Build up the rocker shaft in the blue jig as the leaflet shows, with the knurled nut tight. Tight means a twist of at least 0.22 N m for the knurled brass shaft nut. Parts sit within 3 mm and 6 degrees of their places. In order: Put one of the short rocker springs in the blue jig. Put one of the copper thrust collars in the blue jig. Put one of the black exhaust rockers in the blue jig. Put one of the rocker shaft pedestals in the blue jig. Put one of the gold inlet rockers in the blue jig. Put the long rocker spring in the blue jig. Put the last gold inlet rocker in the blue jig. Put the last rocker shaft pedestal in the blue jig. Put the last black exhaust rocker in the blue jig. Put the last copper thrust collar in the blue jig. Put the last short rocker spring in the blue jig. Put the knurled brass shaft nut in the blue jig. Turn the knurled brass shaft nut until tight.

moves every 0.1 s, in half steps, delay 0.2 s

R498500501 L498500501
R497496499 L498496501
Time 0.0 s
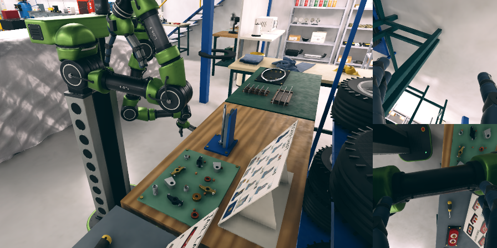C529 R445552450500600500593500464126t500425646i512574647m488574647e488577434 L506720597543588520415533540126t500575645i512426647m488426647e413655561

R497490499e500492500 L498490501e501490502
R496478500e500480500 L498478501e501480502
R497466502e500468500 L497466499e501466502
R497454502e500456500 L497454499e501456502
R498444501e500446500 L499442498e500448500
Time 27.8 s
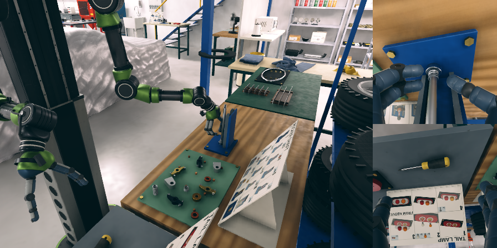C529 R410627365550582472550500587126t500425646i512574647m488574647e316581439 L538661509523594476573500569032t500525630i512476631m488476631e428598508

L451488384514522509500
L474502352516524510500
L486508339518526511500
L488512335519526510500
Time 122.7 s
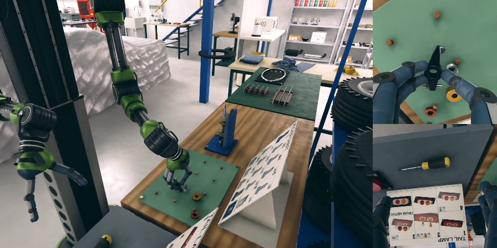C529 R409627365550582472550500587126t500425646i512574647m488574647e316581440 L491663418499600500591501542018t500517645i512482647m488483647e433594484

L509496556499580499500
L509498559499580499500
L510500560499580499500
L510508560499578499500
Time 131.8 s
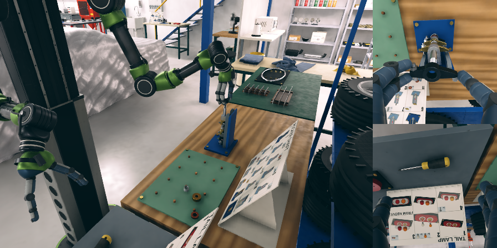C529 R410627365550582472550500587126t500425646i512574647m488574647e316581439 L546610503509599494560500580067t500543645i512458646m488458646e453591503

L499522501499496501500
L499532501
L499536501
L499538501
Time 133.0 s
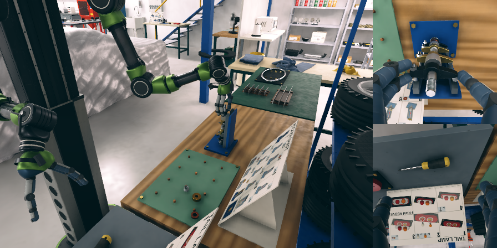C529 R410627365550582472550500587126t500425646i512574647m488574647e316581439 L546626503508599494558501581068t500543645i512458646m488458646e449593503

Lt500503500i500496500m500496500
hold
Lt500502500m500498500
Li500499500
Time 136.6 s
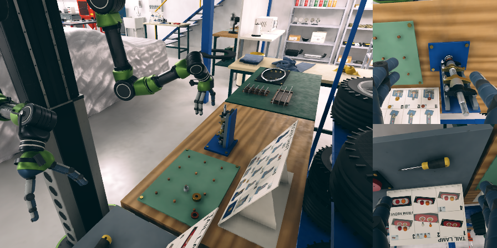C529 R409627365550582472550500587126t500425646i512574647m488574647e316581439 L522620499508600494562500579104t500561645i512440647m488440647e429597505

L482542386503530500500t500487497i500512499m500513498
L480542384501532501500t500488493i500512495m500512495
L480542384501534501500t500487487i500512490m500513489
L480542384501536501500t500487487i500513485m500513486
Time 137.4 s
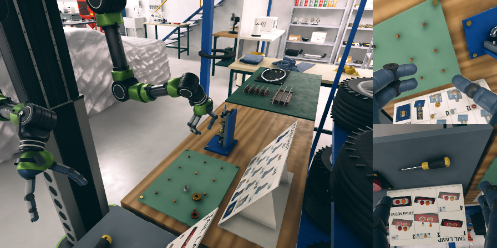C529 R409627365550582472550500587126t500425646i512574647m488574647e316581439 L517634463505600496584499554044t500530630i512469632m488470632e429597502

L479542383501538499500t500499499i500501499m500501499
L480542381503540500500t500496499i500504498m500504498
L480542384503540500500t500499501m500502500
L482542383503540500500t500499500m500501500
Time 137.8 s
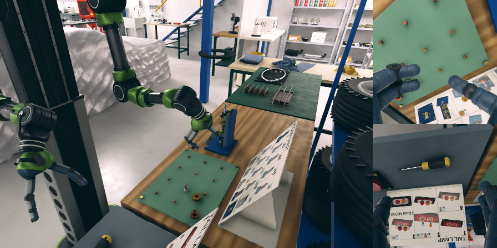C529 R409627365550582472550500587126t500425646i512574647m488574647e316581439 L515641444504600497593497535036t500527629i512473631m488473630e431597497

L480542384501538499500t500501500i500500501
L480542384501536499500i500501500
L480542384501536499500
L480542384501534499500t500500501
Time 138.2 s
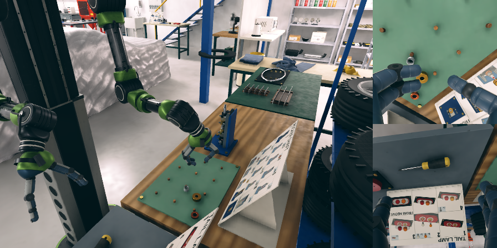C529 R409627365550582472550500587126t500425646i512574647m488574647e316581439 L512647426504600498599497514035t500526629i512474631m488475630e435595490

L482542386500532500500
L481542388500530500500
L482542395499528499500
L483540405500524497500
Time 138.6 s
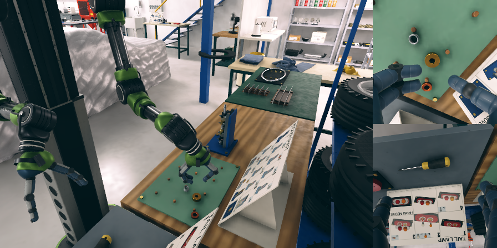C529 R409627365550582472550500587126t500425646i512574647m488574647e316581439 L509655407503600499600497496035t500526630i512475631m488475630e439591480

L486540421499518499500
L487538437500514500500
L491536457500510500500
L495530473
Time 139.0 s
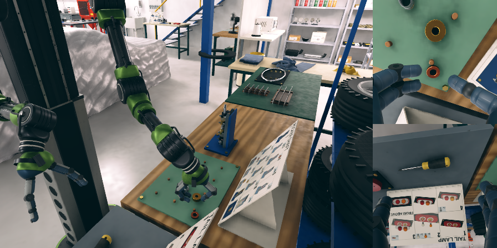C529 R409627365550582472550500587126t500425646i512574647m488574647e316581439 L507661392504600499599496483035t500526630i512475631m488475630e443586468

L497520487
hold
hold
hold
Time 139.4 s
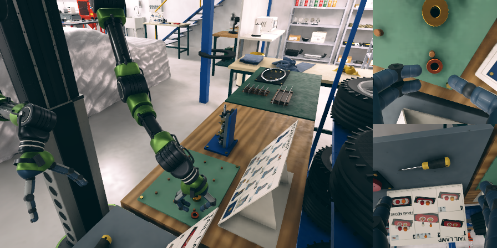C529 R409627365550582472550500587126t500425646i512574647m488574647e316581440 L507666387504600500598496480035t500526630i512475631m488475630e446581462

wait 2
L500500503
L500506503
L501516504
L503526503
L504530504
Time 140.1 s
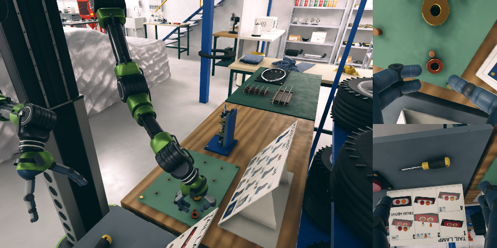C529 R409627365550582472550500587126t500425646i512574647m488574647e316581440 L506667387504600499598496480035t500526630i512475631m488475630e446581461

L503528503
L500522503
L500516503t500495500i500505500m500505500
L499508501
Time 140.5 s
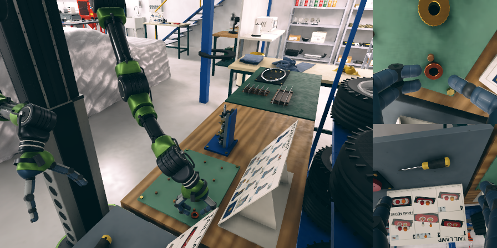C529 R409627365550582472550500587126t500425646i512574647m488574647e316581440 L507671388504600499598496480035t500526630i512475631m488475630e448579459

Lt500495500i500505500
L498502504t500495500i500505500m500505500
Lt500495500i500505500m500505500
L500500503t500495500i500505500
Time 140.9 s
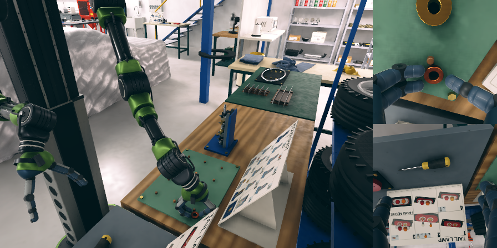C529 R409627365550582472550500587126t500425646i512574647m488574647e316581440 L507673388504600499598496480026t500522630i512479631m488479630e449578457

Lt500495500i500505500m500505500
Lt500500499i500500499m500505501
Lt500498499i500501499m500501500
Lt500497498i500502498m500501498
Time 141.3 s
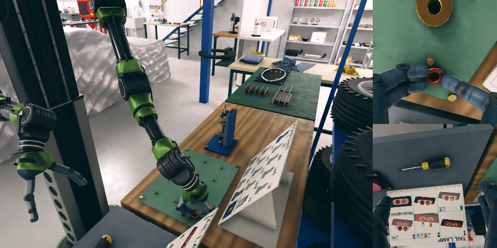C529 R409627365550582472550500587126t500425646i512574647m488574647e316581440 L507674388504600499598496480017t500517630i512483631m488483631e449578457

L500484503t500495498i500503499m500502498
L501454507t500497498i500502499m500501498
L507426526499494499500t500496498i500503499m500502499
L516408555499488499500
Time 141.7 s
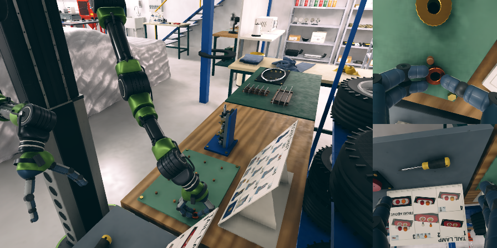C529 R409627365550582472550500587126t500425646i512574647m488574647e316581440 L507673388504600499598496480015t500516629i512483630m488484630e449578457

L526406589500480500500i500504498
L534412611500476500500m500503499
L538420624501470501500t500495498i500505498
L542426629501468501500
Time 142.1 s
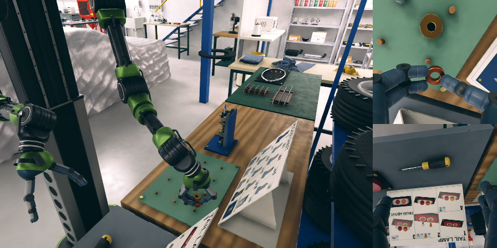C529 R409627365550582472550499587126t500425646i512574647m488574647e316580440 L509661394505600499599495485015t500516629i512483630m488484630e444585468

L542428629501466501500
L543430630500464500500t500495497
L541430632500462500500
L541432632500460500500
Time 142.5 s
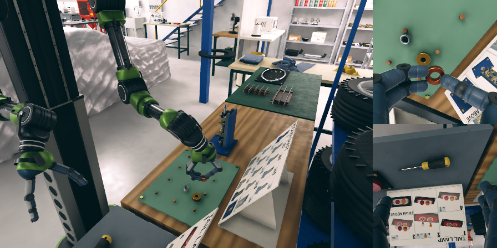C529 R409627365550582472550500587126t500425646i512574647m488574647e316581440 L516649413504600500600496501015t500516629i512483630m488484630e441591480

L543432633503460500500
L544432632503460500500
L544432632503460500500
L543432630500460500500
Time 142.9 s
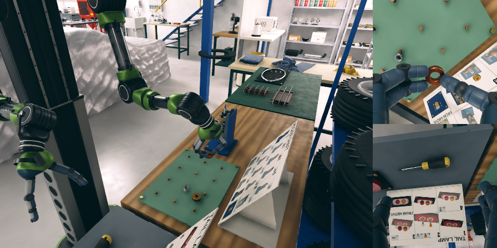C529 R409627365550582472550500587126t500425646i512574647m488574647e316581440 L522638433504600500597496522015t500516629i512483631m488484630e440593488

L543432630500460500500
L541432632501460499500
L541432632503462500500
L543434633503464500500
